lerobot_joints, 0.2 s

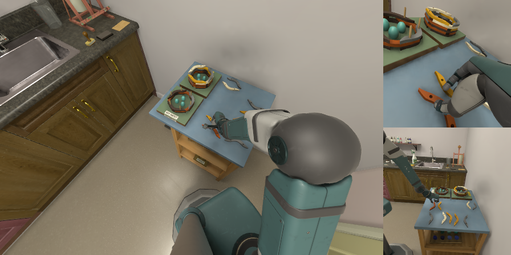R joints -67 36 120 -16 27, 242 509 42, -21 21 -95, 70 72 0, 13, tips 15 27 124, 15 67 125, 6 43 74. Torso joints 608. Base. Head 62 63. Camera -30 229 740, 21 40 -89, 88 -47 0
{"j1.pos": -67.2, "j2.pos": 35.8, "j3.pos": 120.3, "j4.pos": -16.3, "j5.pos": 27.4, "grip.pos": 13, "thumb_x.pos": 15.2, "thumb_y.pos": 27.3, "thumb_z.pos": 123.9, "index_x.pos": 15.4, "index_y.pos": 66.7, "index_z.pos": 125.2, "middle_x.pos": 5.9, "middle_y.pos": 43.2, "middle_z.pos": 73.7, "t1.pos": 608.3, "forward.pos": 0.0, "left.pos": 0.0, "turn_left.pos": 0.0, "pan.pos": 62.1, "tilt.pos": 63.0}

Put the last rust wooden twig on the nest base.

{"j1.pos": -67.3, "j2.pos": 38.5, "j3.pos": 119.9, "j4.pos": -18.7, "j5.pos": 27.4, "grip.pos": 10, "thumb_x.pos": 15.1, "thumb_y.pos": 27.9, "thumb_z.pos": 123.7, "index_x.pos": 15.3, "index_y.pos": 64.9, "index_z.pos": 125.0, "middle_x.pos": 5.8, "middle_y.pos": 43.1, "middle_z.pos": 73.6, "t1.pos": 608.4, "forward.pos": 0.0, "left.pos": 0.0, "turn_left.pos": 0.0, "pan.pos": 62.0, "tilt.pos": 63.0}
